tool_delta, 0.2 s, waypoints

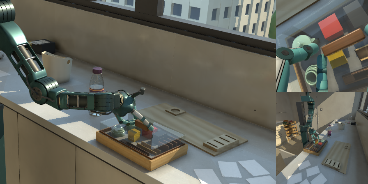R 35 687 1528, 47 76 45, -12 56 -82, 59, tips 0 -16 152, 74 43 152, -11 6 152. Base. Camera 1663, 2 35 94, 100 -7 0

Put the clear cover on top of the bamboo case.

R500500500500500500507t500500500i503501498m492504502 B500500500
